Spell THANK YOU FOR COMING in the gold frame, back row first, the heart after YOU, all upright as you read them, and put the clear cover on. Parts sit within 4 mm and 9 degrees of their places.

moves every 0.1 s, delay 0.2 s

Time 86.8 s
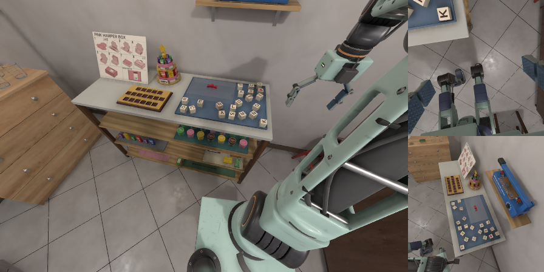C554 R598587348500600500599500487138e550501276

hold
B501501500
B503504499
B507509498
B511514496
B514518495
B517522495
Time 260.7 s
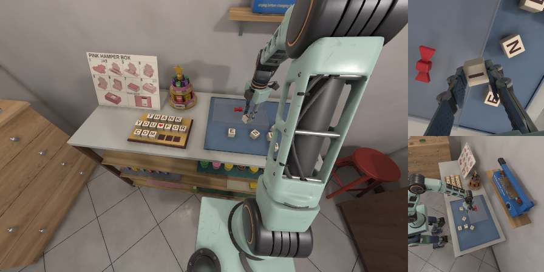C554 R550628375501600501539500408033e538511301

R440500490500509500500
R440500489499509500500
R439500489499509501500
R440500490500509501500
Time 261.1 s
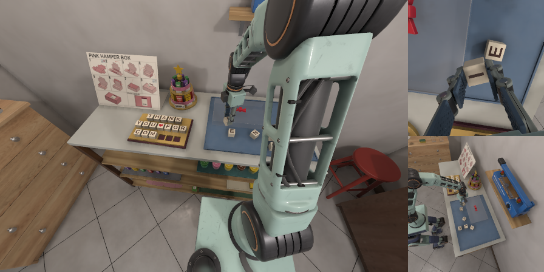C554 R524628370501600500526500404033e528509297

R440500490500509501500
R441500490500509501500
R441500490500509501500
R440500490500509500500
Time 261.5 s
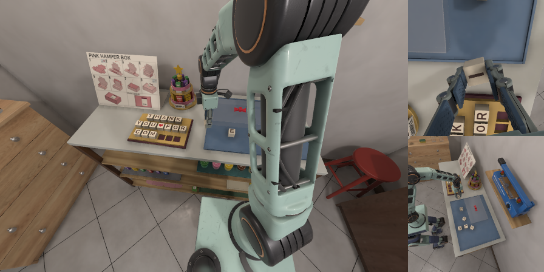C554 R502628366500600500515500401033e522509296

R440500489500509500500
R440500489500509501500
R441500490501509501500
R442501490501509500500
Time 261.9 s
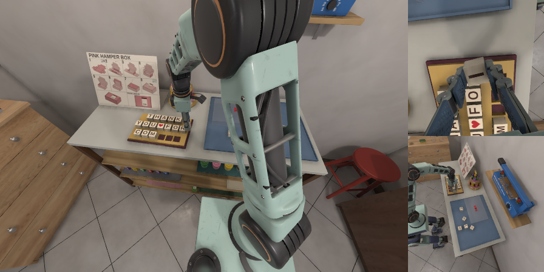C554 R472628361500600500500500400033e508512295

R444501491500509501500e476513503
R452503492500508501500e479514504
R467511495500505501500
R480518496500502501500
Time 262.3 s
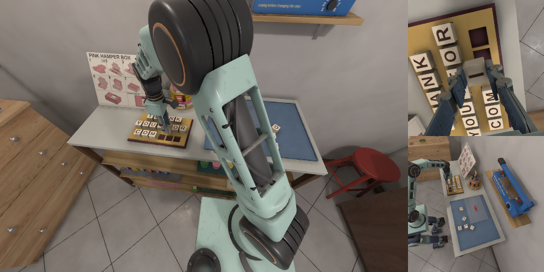C554 R449628356501600500486500401033e497518295

R491517499500501501500
R498511500
hold
R501501500
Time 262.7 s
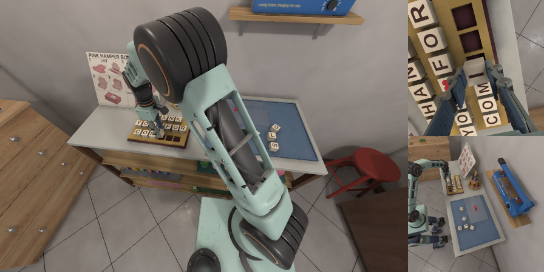C554 R443635355500600500484500401033e493522297

R500500500
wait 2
R501502499
R501504499
R500505499
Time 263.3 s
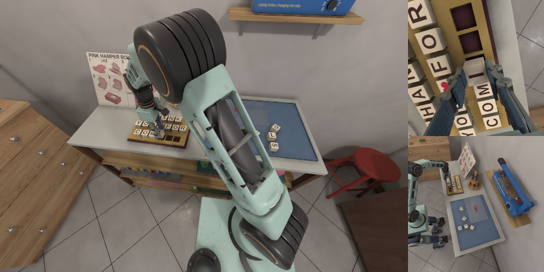C554 R443635355500600500484500401033e493522297

R500505499
R500505499
R500505500
R500505500
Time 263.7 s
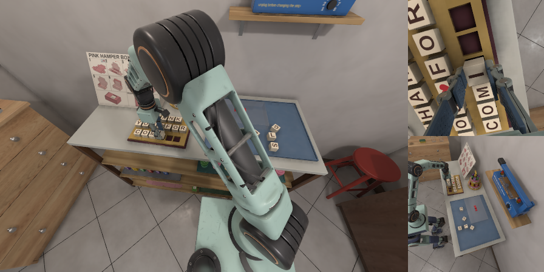C554 R443638355500600500484500401033e492522298

R500505500
R500505500
R500505500
hold
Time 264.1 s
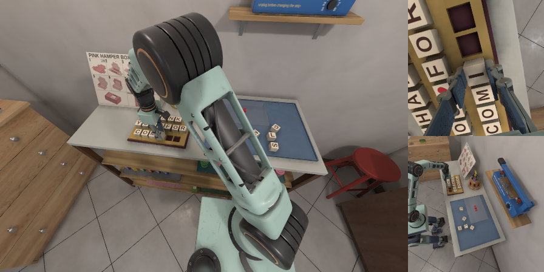C554 R443640355500600500484500401033e492523298

R500500500
hold
hold
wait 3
R500500500500500500510
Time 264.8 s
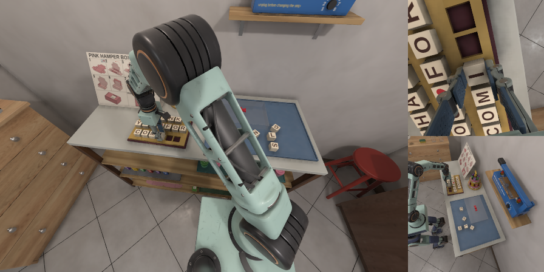C554 R443641355500600500484500401033e492524298

hold
hold
hold
hold
R500497500
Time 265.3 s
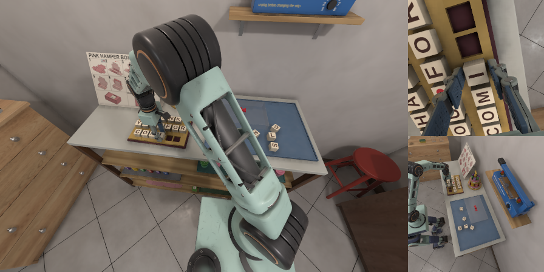C554 R443641355500600500484500401043e492524298

R500492500
R503484501
R508477501500499500500
R520480501500496500500
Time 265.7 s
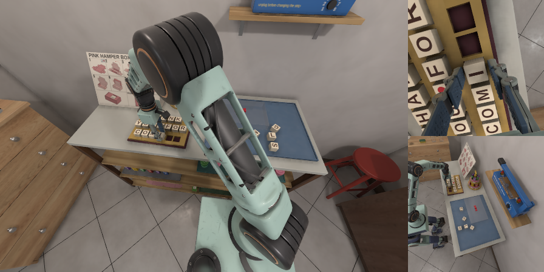C554 R444637355500600500484500401043e493522297

R534489501500494500500
R546497502500492500500
R553499502500490500500
R557499502500489499500
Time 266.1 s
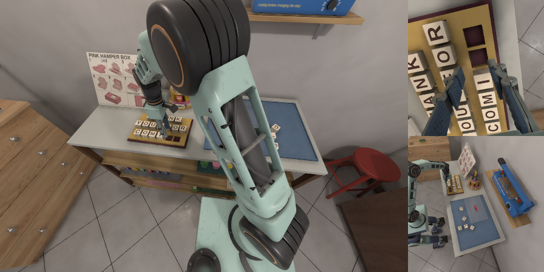C554 R457631356500600500493500400043e502515295

R558500502499489499500
R559500502499489499500
R559500503500489500500
R558500502500489499500
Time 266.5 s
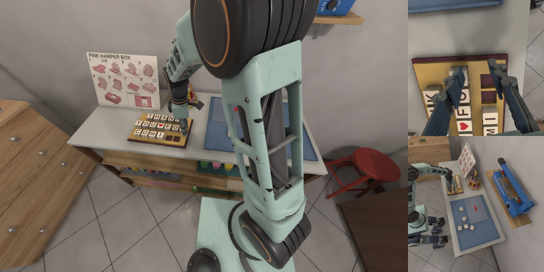C554 R482631357500600500509500400043e514510293

R557500502500489499500
R558500502500489499500
R559499503500489499500
R559500503499489499500
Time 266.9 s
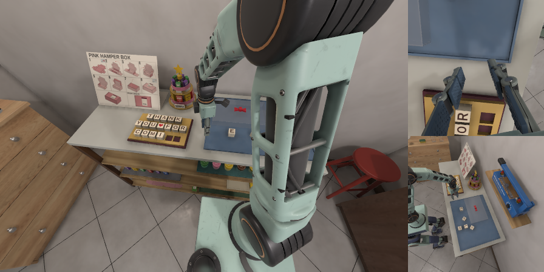C554 R508631358500600501526501403043e525506291

R558500502499489500500
R558500502500489500500
R558500502500488499500
R557500502500489499500
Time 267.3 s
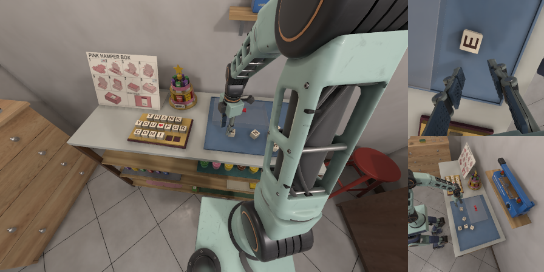C554 R534631359499600500541501409043e533505291

R558500503500489499500
R552500503500490499500
R545501502500491499500
R532504501500494499500
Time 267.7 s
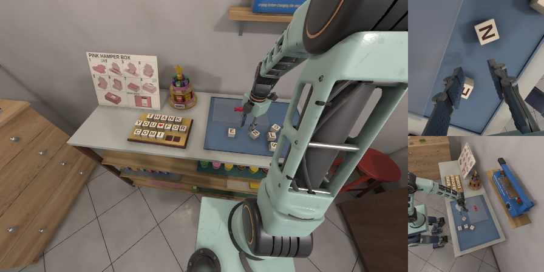C554 R558631360500600500556500417043e541506293

R518507500500497500500
R507506501
R502502501500499499500
hold
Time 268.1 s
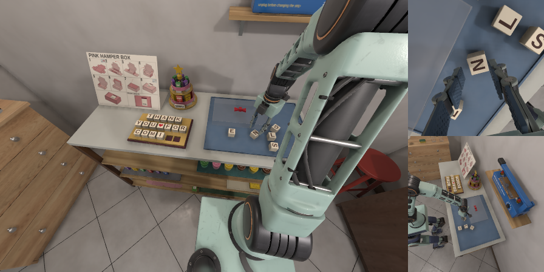C554 R568633361499600500561500421043e546508296

R499500500
hold
hold
R501505499
R502510497
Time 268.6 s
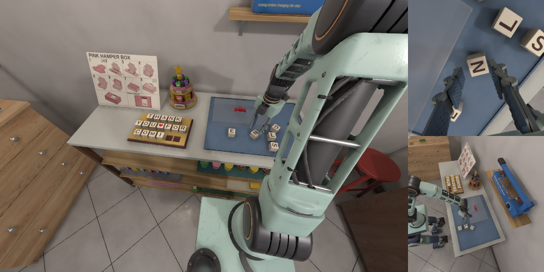C554 R568633361500600500561500421043e545508296

R501513498
R500514500
R500513500
R500510499
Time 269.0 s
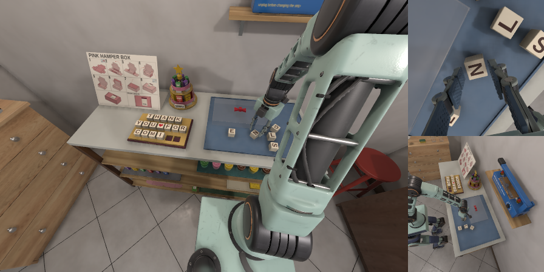C554 R568638360500600500561500421043e546510299

R500505499
R500502500500500500485
hold
hold
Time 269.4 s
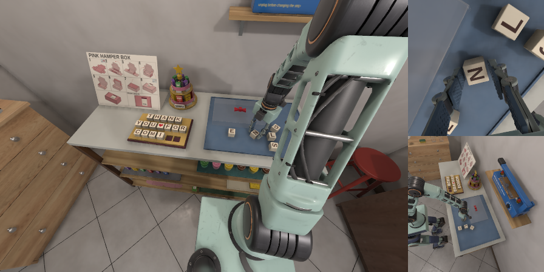C554 R568641360500600500561500421043e546511300

hold
hold
R500495500500500500494
R500488500
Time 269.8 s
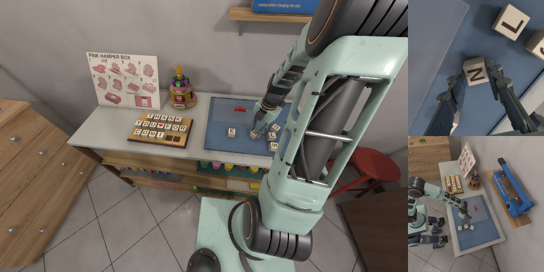C554 R568641360500600500561500421033e546511300

R499477500
R495469500500501500500
R484475499500504500500
R470485498500506500500
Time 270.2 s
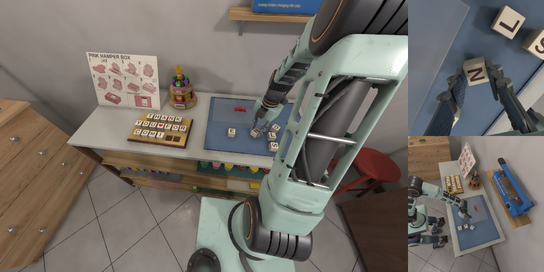C554 R568634360500600500561500421033e545507295

R456494497500509500500
R446498497500511500500
R440501497500512501500
R440501497500512501500
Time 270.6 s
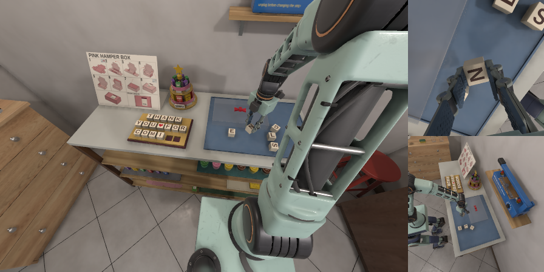C554 R553628359501600501552500414033e538505290

R440500497500512501500
R440500497500512501500
R440500497500513501500
R440500497500513501500
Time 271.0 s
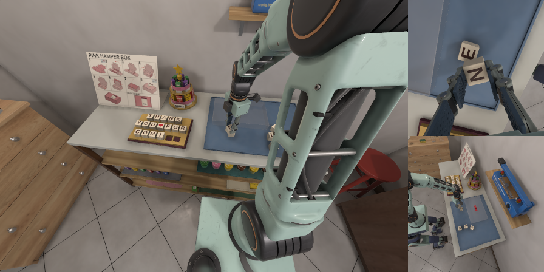C554 R526629358501600500536500407033e530504288

R439500497500513500500
R439500497500512500500
R440500497500512501500
R439500497500513501500
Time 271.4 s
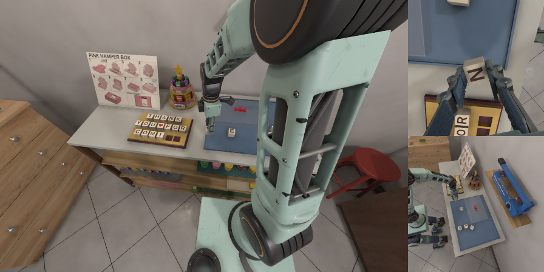C554 R500629356501600500517500401033e521506290

R439500497500513501500
R440500497501512501500
R445501497501511501500
R450502498500511501500
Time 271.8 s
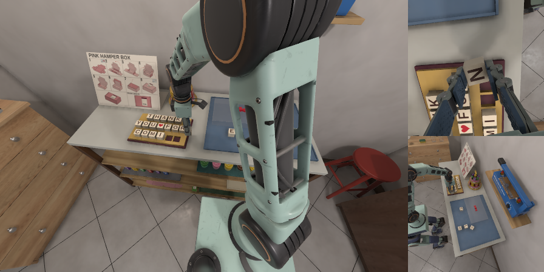C554 R474629354501600500498500400033e509511292

R465509498500508501500
R480515499500504501500
R492514500
R498511501
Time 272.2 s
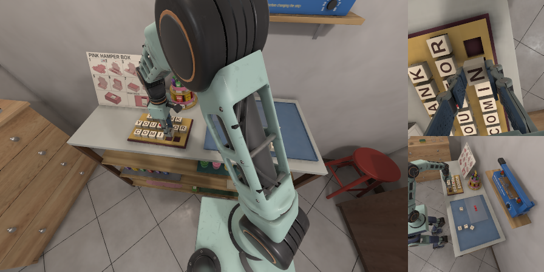C554 R455631353501600500485500401033e500516294

R500506500
hold
hold
hold
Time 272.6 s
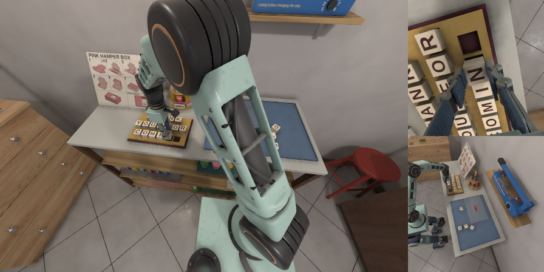C554 R454635353500600500484500401033e499517295

R501501500
R500503500
R500505500
R500505500
R500505500
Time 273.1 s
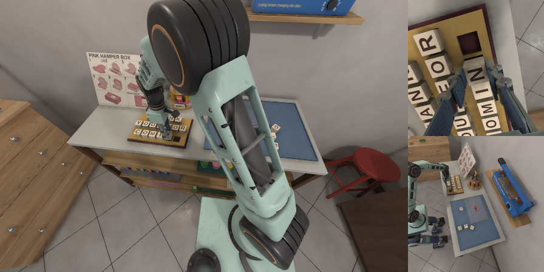C554 R454636353500600500484500401033e499517296

R500505500
R500505500
R500504500
R500504500
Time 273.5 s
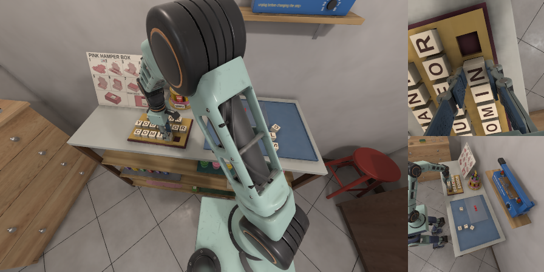C554 R454639353500600500484500401033e498518296

R500505500
R500504500
R500502500
hold
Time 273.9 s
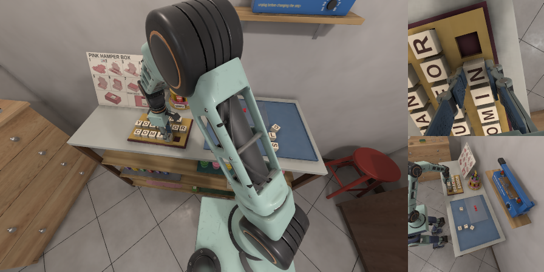C554 R454640353500600500484500401033e497519297

hold
R500501500500500500510
hold
hold
hold
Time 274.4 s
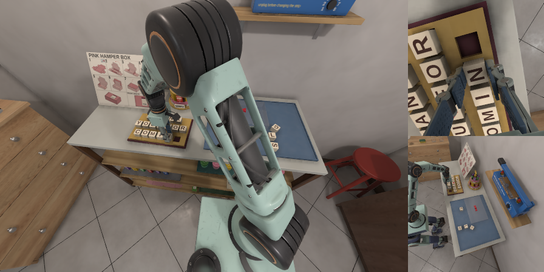C554 R454641353500600500484500401043e497519297

R500497500
R500492500
R503485501501499500500
R508478501501497500500
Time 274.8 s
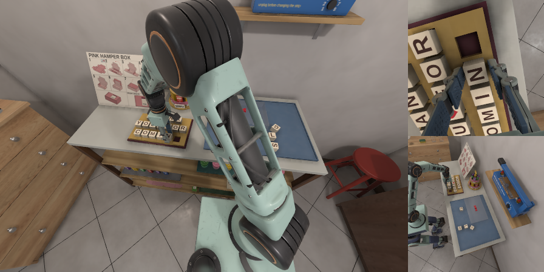C554 R454639353500600500484500401043e498519297

R519478502500491500500
R535487504499483500500
R549496505499477500500
R557499505500474499500
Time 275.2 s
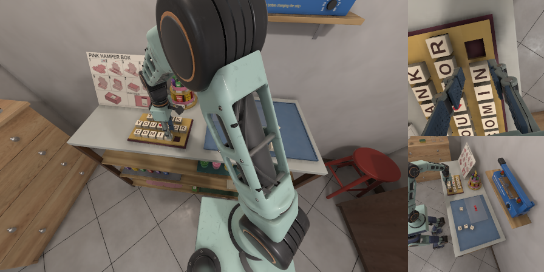C554 R462631354500600500498500400043e505513294

R560500506500472499500
R560500506499471500500
R561500506499471500500
R561500506500471499500
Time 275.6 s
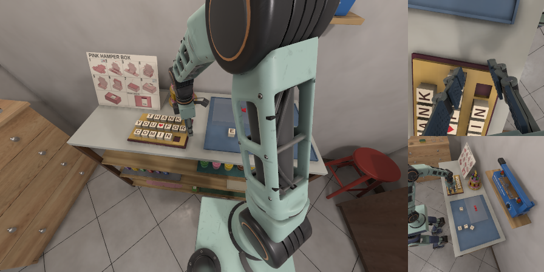C554 R488631357500600500538500408043e518509293

R561500506500471499500
R561500506500470499500
R560500506500470499500
R561500507500470499500
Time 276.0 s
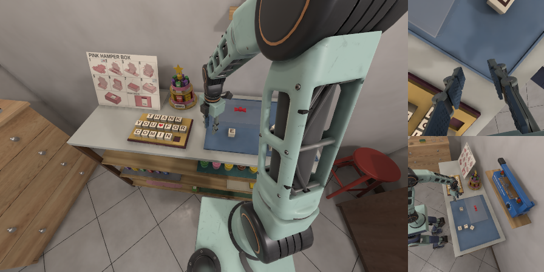C554 R514631360500600500574501433043e530506292

R562500507500471499500
R560500506499471500500
R559500506500471499500
R561500506500471499500
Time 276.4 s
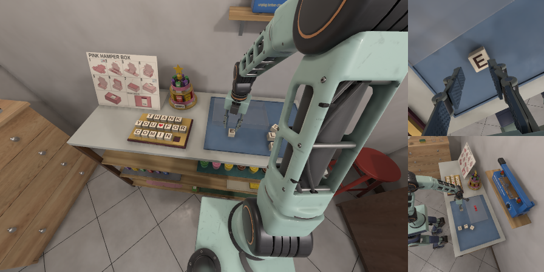C554 R541631363499600500596501471043e540507294

R560500506500471499500
R561500507500471499500
R561500507500470499500e532509506
R561500506500471500500
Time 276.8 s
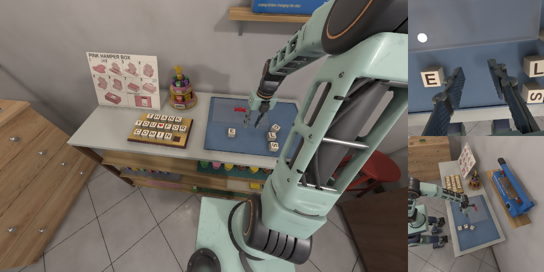C554 R567631366500600500599500514043e552509296

R557500505500473500500
R551501505500475499500
R538503504501481499500
R523506502500489499500
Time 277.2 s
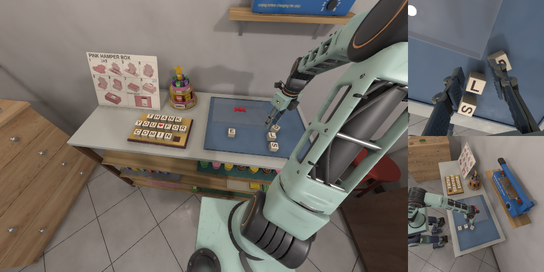C554 R592631368499600500585501552043e566515299

R510506502500495499500
R503503501
R501501500
hold
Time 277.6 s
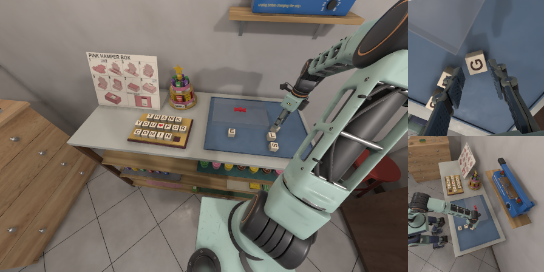C554 R599633369500600500579500561043e570517300

hold
R499504502
R498509503
R499514503
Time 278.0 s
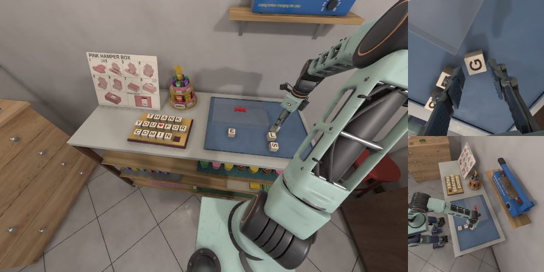C554 R599634369500600500579500561043e570517301

R499515501
R500512500
R500509500
R500506500
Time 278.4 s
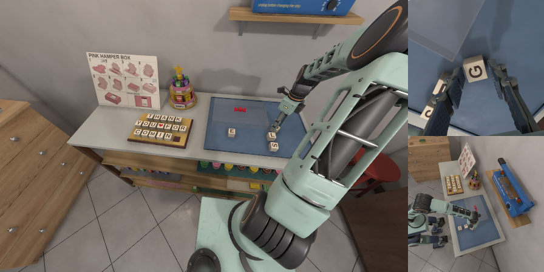C554 R598640370500600500579500561043e571520303

R500503500500500500485
hold
hold
hold
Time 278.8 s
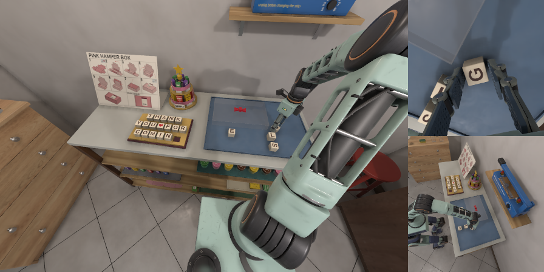C554 R598642370500600500579500561038e571520304

R500499500
R500495500500500500494
R499489500
R498477500
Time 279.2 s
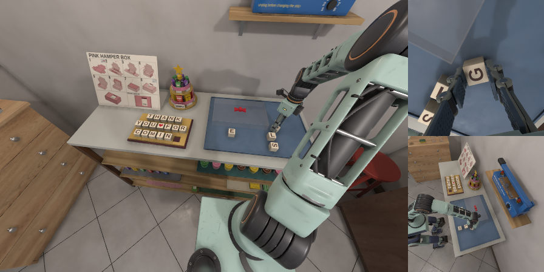C554 R598641370500600500579500561033e571520303

R496469499500502500500
R486472498500507500500
R474481497500513500500
R459492495500520500500
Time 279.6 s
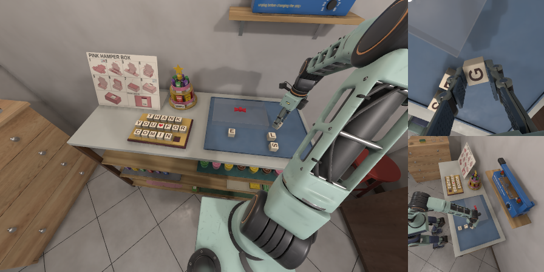C554 R595630370500600500582499557033e567515299

R449498493500526501500
R443500492500529501500
R441500492499530501500
R442500493499530500500
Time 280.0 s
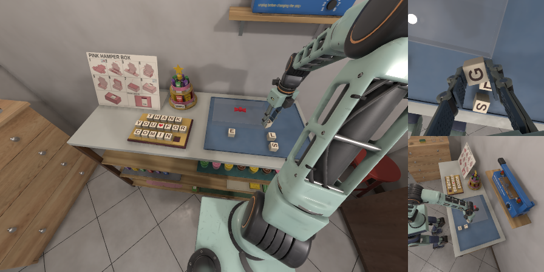C554 R575628367500600501597500524033e555509295

R441500493500531500500
R442500492500530500500
R441500492500530501500
R442500493500530501500
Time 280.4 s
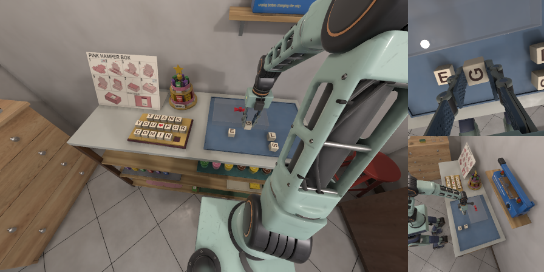C554 R549628363501600500598499479033e543506292

R441500493500531501500
R442500492500530501500
R442500492500531501500
R442500493500531501500
